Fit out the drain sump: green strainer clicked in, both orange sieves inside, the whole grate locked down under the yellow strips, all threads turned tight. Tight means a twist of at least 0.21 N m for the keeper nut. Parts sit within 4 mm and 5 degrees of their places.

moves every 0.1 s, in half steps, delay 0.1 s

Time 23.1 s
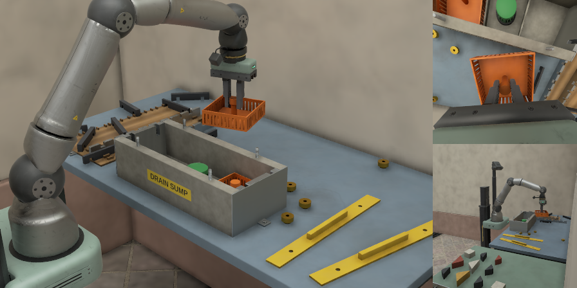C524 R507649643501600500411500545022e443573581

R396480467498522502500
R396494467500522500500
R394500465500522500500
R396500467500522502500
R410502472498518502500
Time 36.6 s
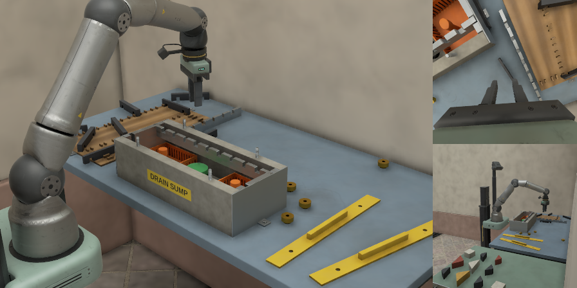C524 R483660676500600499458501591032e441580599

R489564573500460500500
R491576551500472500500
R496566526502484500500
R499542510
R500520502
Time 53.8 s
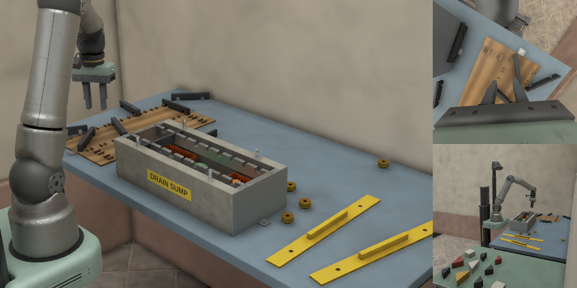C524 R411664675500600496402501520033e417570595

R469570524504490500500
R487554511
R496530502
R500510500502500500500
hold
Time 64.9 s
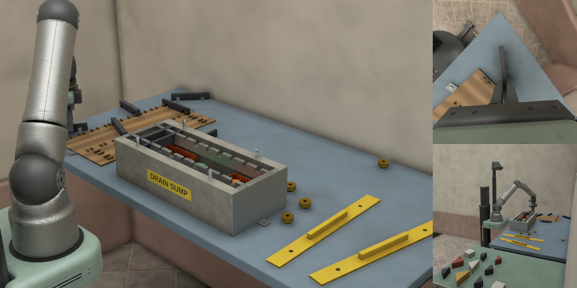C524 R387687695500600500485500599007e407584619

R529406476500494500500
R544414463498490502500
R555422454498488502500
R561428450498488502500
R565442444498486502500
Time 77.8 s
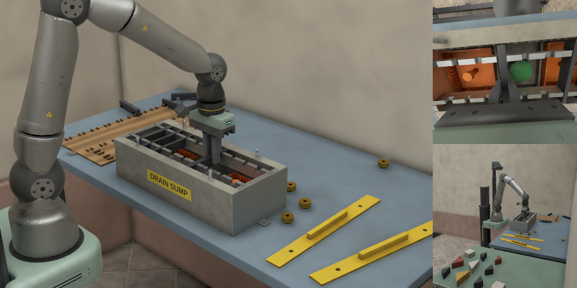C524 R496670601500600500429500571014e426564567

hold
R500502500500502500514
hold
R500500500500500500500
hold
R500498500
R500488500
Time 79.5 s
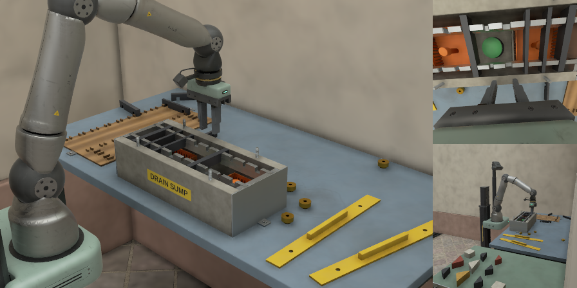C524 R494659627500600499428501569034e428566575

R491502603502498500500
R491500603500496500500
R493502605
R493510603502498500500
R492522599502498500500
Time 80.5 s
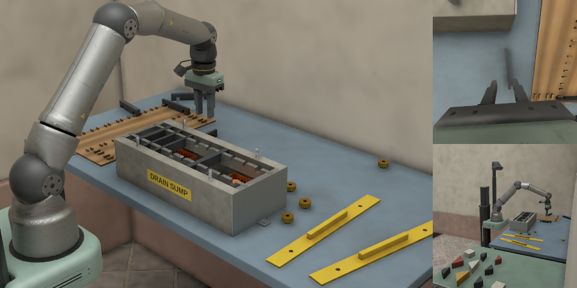C524 R490673678500600499425500567034e443586606

R498528504
R500510500
hold
hold
hold
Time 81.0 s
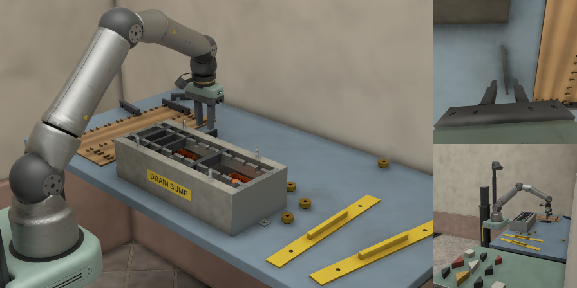C524 R490680680500600500425500566034e445589608

R498508498
R496518498e508504499
R498532500
R500542500
R498540500
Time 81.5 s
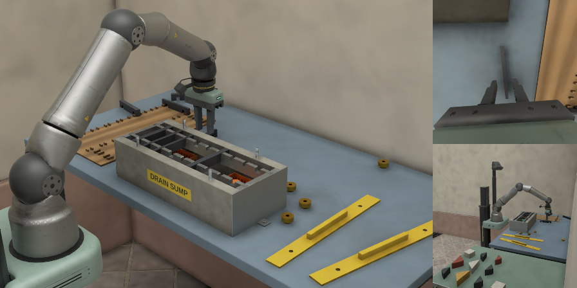C524 R489685680500600500425500566034e446590608

R500528500
R500514500
R500506500
hold
R500500500498500500466
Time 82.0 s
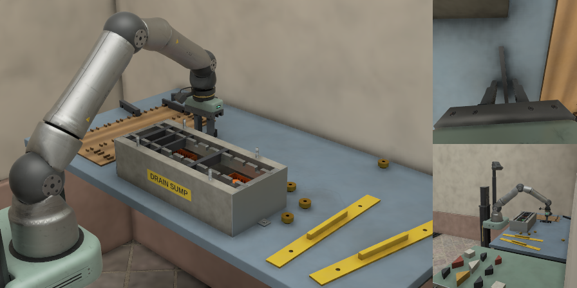C524 R489691680500600500425500566034e447592610

hold
hold
hold
R500498500
R500488500
R500470500
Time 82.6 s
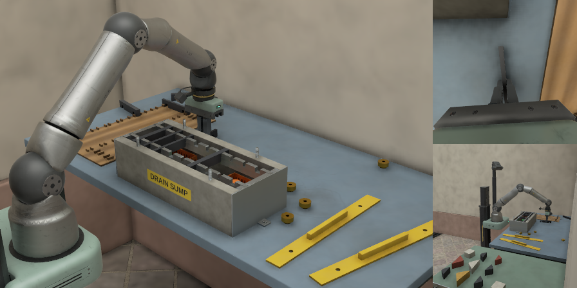C524 R489691680500600499425500566007e447592610

R500440500
R500412496
R501400480
R500402462
R500412444498502502500
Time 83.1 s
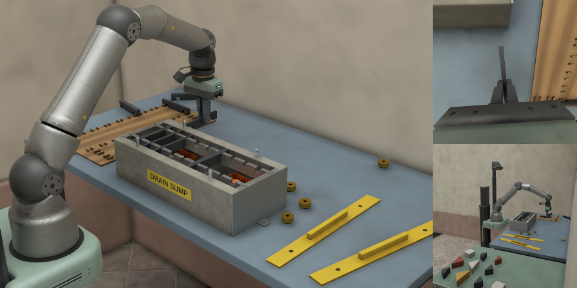C524 R489673678500600500425500566007e443586605

R500422430
R499436418498502502500
R498446408498504502500
R500468402496504502500
R499486396
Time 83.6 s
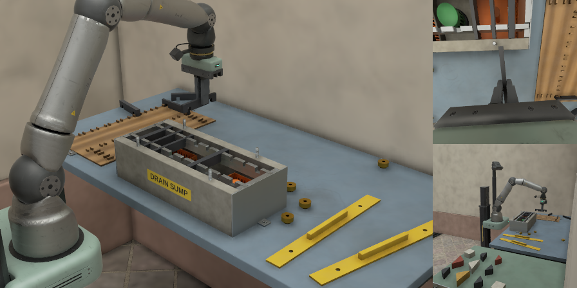C524 R489653658499600499426500568007e435573589

R499496394498502502500
R497498394498504502500
R497498394496504502500
R499498394496502502500
R500502400496502504500
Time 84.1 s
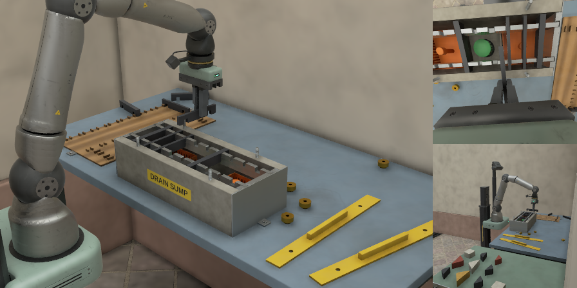C524 R488651629497600497428500570007e425565573

R498508410
R500526436498502502500
R499544460498502500500
R501542482
R500526496
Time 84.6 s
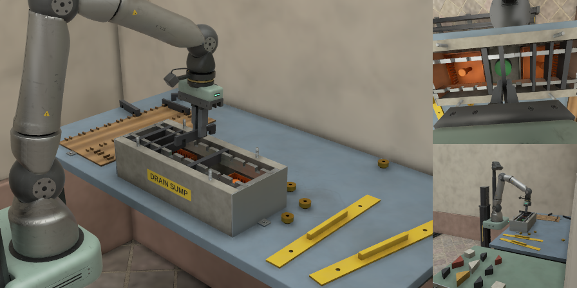C524 R488657608495600495430500571007e420563566

R500512502
hold
hold
hold
R500504500
R502508498
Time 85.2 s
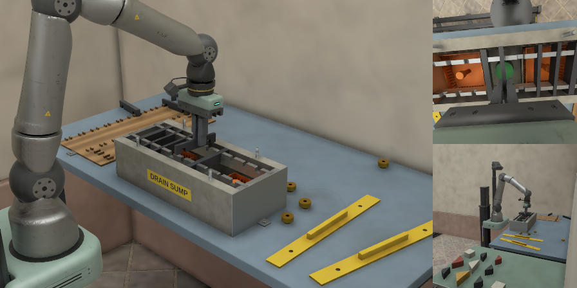C524 R488661607495600495430500571007e421563567

R502510498
R500510500
R502510504
R504508504502500498500
R502510502504500496500
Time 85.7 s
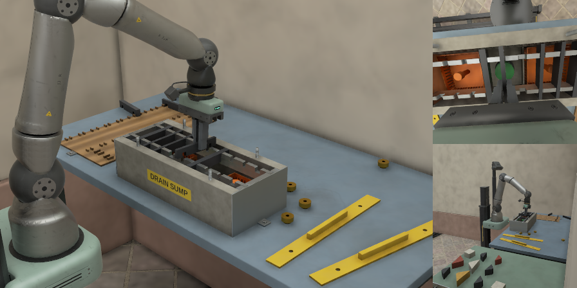C524 R488664607495600495430500571007e423564568

R500516500506500494500
R500524500506500496500
R500526500506500496500
R500518500
hold
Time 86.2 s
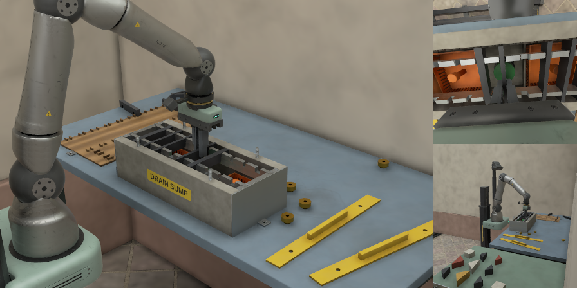C524 R488669608500600500430500571007e422563567

hold
R498502498500500500514
hold
R500502500
hold
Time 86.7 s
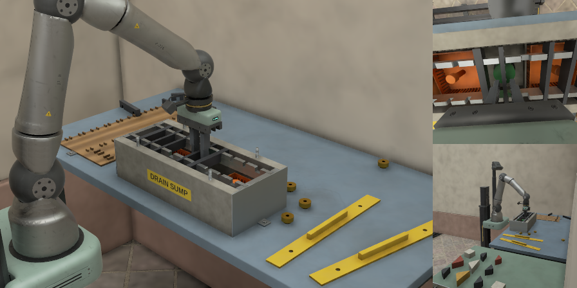C524 R488670607500600500430500571021e422563567

R500492500
R498480500
R500468502500502500500
R500464504
R501470520500508500512
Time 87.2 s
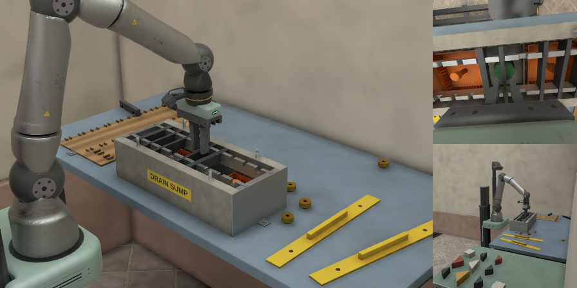C524 R488665608500600500430500572021e421563566

R503486546500520500500
R507498572500532500500
R508500590500542500500
R507500602500546500500
R507502604500546500500
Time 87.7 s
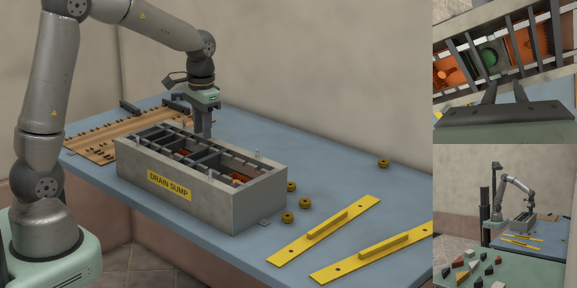C524 R489662625500600500452500588033e425565572

R509500604500546500500
R509500604502546500500
R507500606502548500500
R507500604500548500500
R507502604500546498500
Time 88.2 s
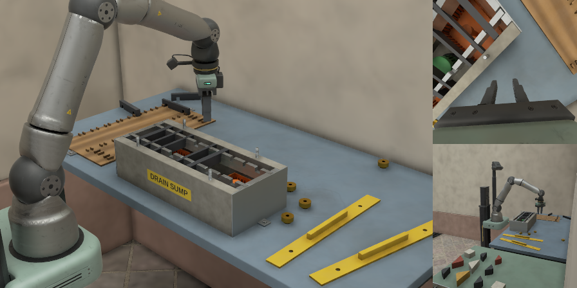C524 R491662654500600500495500600033e434572589

R507502604502546498500
R507500606502546500500
R509500604500548500500
R509502604500548500500
R509502604502546498500
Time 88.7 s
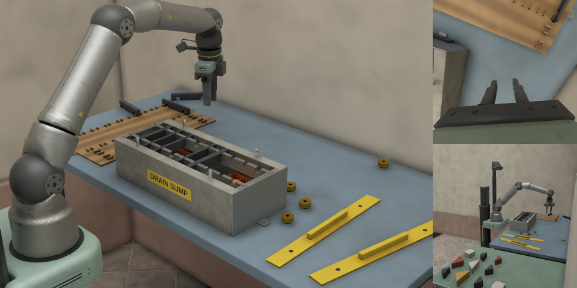C524 R494662683500600499539501592033e440587609

R509516602502544498500
R506536594502542500500
R505556574502532500500
R505568548500520500500
R504560526502512500500
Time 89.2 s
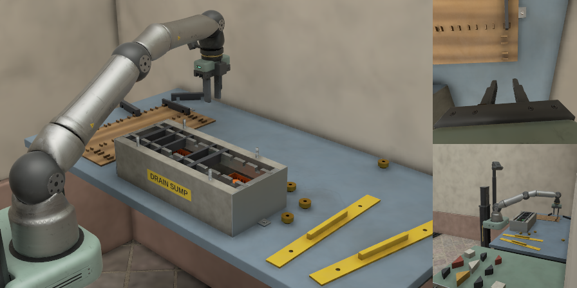C524 R495671706500600499569501572033e446615630

R503540510
R500516502
hold
hold
hold
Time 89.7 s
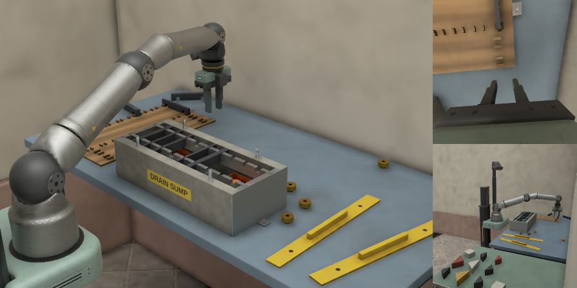C524 R496679709500600500572500570033e447622632

hold
B500501500
B500508500
B500522500
B500537500
B500549500
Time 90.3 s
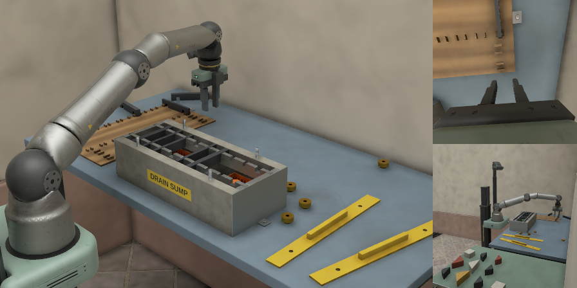C524 R491679713500600500572500570033e444621635

B500555500
B500556500
B500552499
B500543499
B500529500
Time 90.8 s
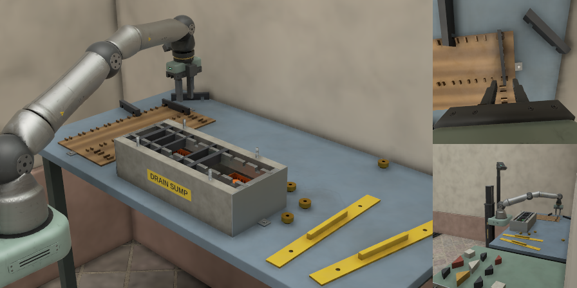C524 R471679734500600500572500570033e424621656

B500514500
R502500498500500500500
hold
hold
hold
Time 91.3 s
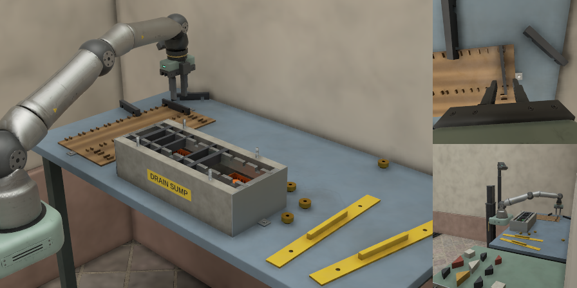C524 R467679738500600500572500570033e418621661

hold
R498508498
R494518498
R496532498
R498542500
R500540500
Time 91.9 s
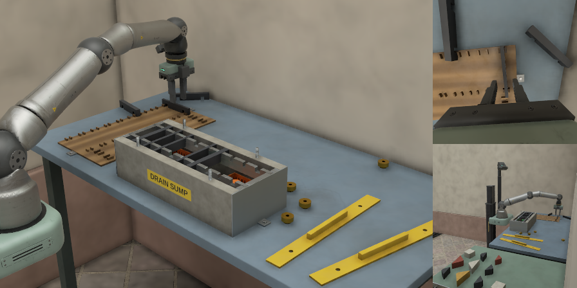C524 R467683737500600500572500570033e418620661

R500528500
R500514500
hold
R500500500
R500500500500500500466
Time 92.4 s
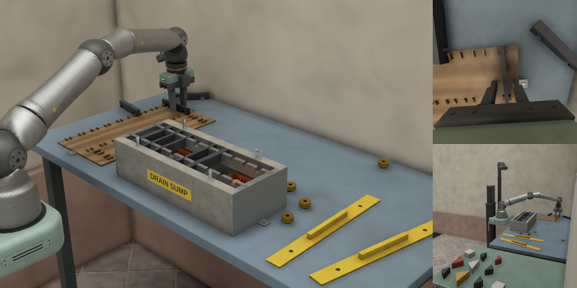C524 R466689737500600500572500570033e418621662

hold
hold
hold
R500498500
R500488500
R500470498
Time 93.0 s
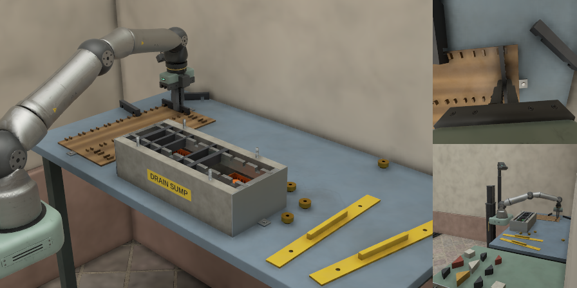C524 R466689737500600500571500570007e418621662

R501438492500498500500
R505414482500494500500
R510408461500488500500
R514412443500482502500
R518418431500478502500
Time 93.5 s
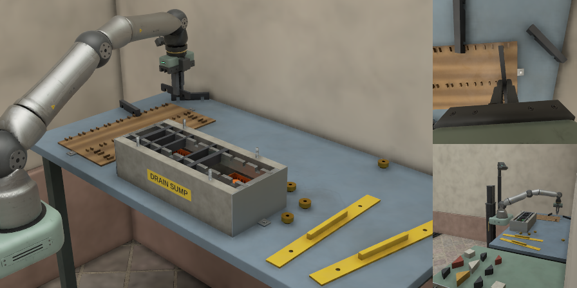C524 R468672733500600500568500573007e417613658

R519428425500476500500
R521444415500474500500
R524458406500472502500
R526476400500470502500
R526490398500468502500
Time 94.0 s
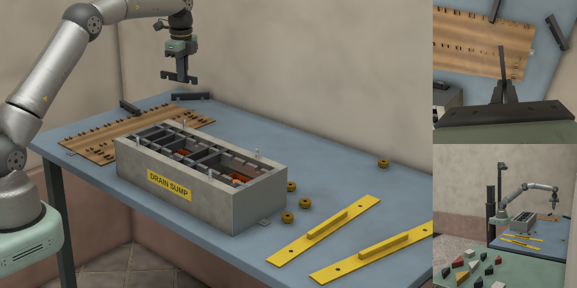C524 R473655711499600501549500587007e416592641

R525498396500468502500
R525500396500468502500
R525498396500468502500
R525498396500468502500
R527498396500468502500
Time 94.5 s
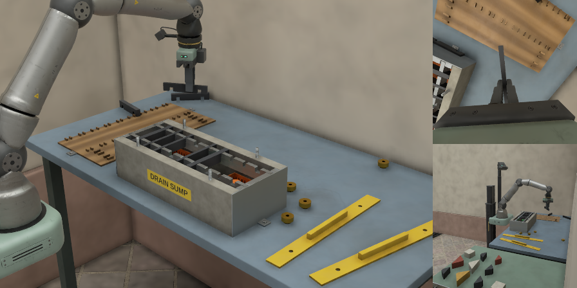C524 R480654682498600501520500598007e415579623

R525498396498468502500
R526500398498468502500
R525500396500466502500
R527498396500466502500
R525498396498468502500
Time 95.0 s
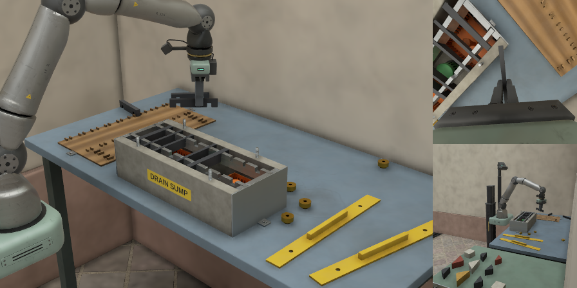C524 R487654654496600500489500599007e414573609

R526500398498468500500
R525498396500468500500
R527498396500468502500
R527498396498468502500
R525500396498468502500
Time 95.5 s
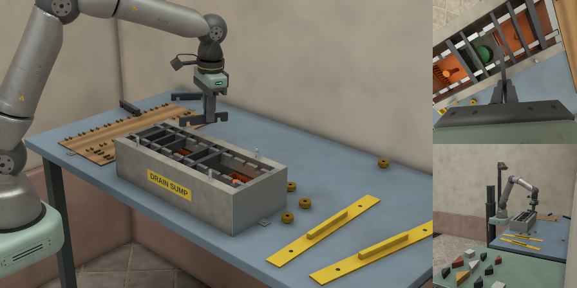C524 R494654625495600498459499591007e414571599

R525500396498468500500
R526500400498468500500
R522502410498472502500
R516514435498480500500
R510528461500488500500
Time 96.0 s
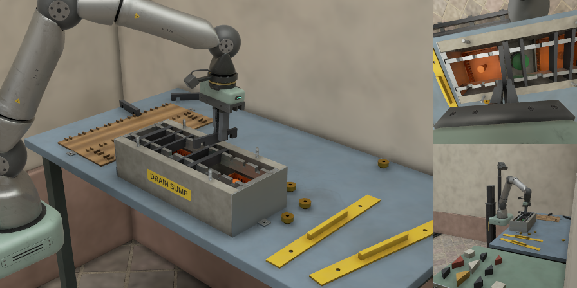C524 R501654597495600496434500575007e417571591

R505532484500494500500
R502526496
R500512502
hold
R500500500
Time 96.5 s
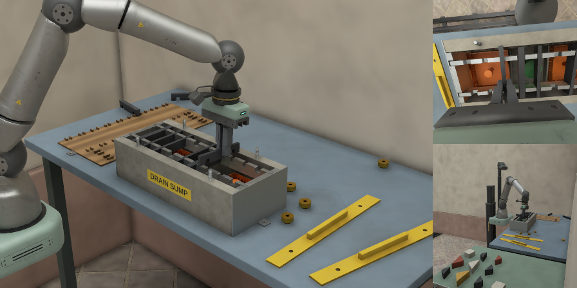C524 R502661592495600495430500571007e420573589

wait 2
R500502502
R502508504
R502510504
R502510502
R502510502
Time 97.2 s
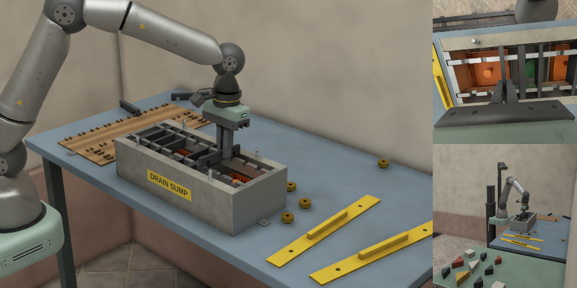C524 R503662593495600495430500571007e421573590

R502510504500500498500
R502512502504500496500
R500516500506500494500
R500524500506500496500
R498526500504500496500
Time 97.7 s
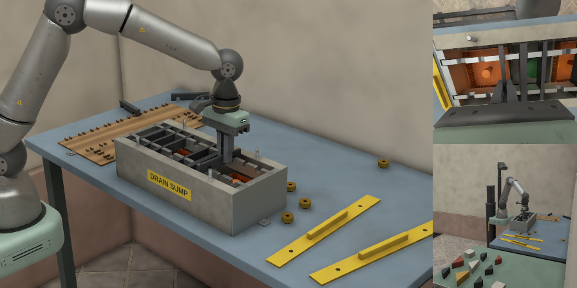C524 R503666593498600498430500571007e421573589

R498516498
R498504498
hold
hold
R500502500502500500514
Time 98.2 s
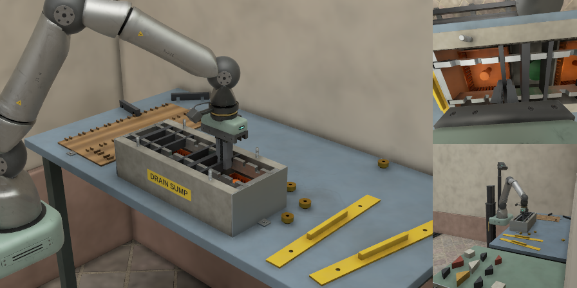C524 R503670593500600499430501571007e421573589

hold
hold
hold
R500492500
R500478500
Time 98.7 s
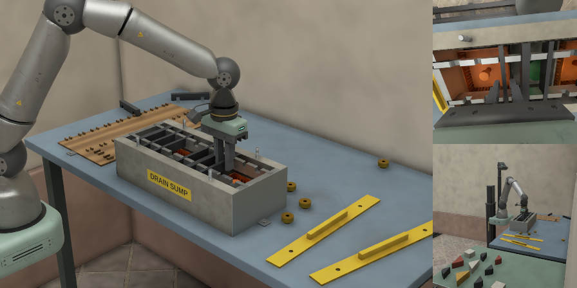C524 R503670593500600500430500571021e421573589

R500466502
R500458504498498500500
R495466520498492500512
R491482549496482498500
R487496575494472496500
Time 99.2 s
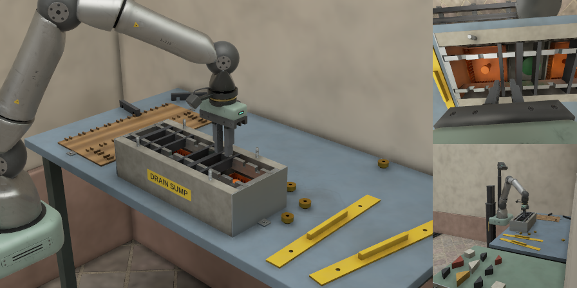C524 R502661596500600499427501568033e418571589

R484500593494464494500
R482500601494460494500
R481500603494458494500
R483500603494458494500
R483500603494460494500
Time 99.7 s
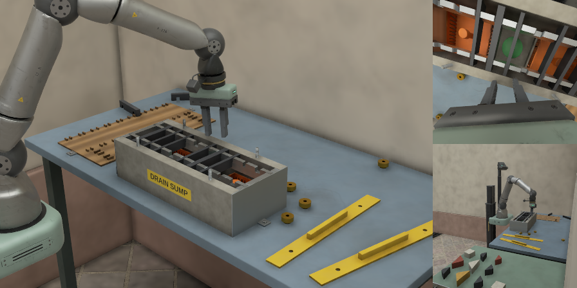C524 R498661623507600494408509537033e414570596

R483502605495460492500
R483500605495460492500
R483498605495458492500
R483500605497458492500
R483500605499460492500
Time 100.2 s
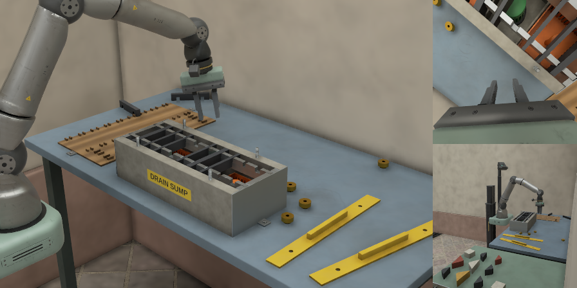C524 R493661652516598493401516498033e414572605

R483500607499460490500
R483500605499458490500e512516531
R483498605499458490500
R483500605499460492500
R481500609501460492500
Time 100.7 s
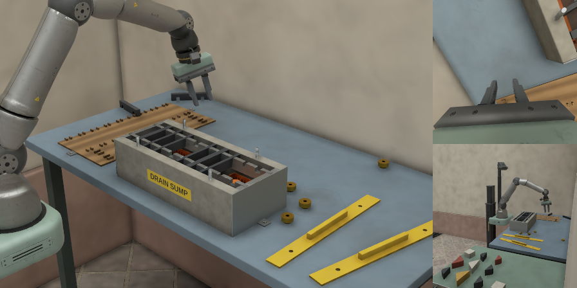C524 R488661681526597501411524461033e416576614

R483500607503458490500
R483500607503458490500
R481498609503458492500
R481500609503458492500
R479500610505458492500
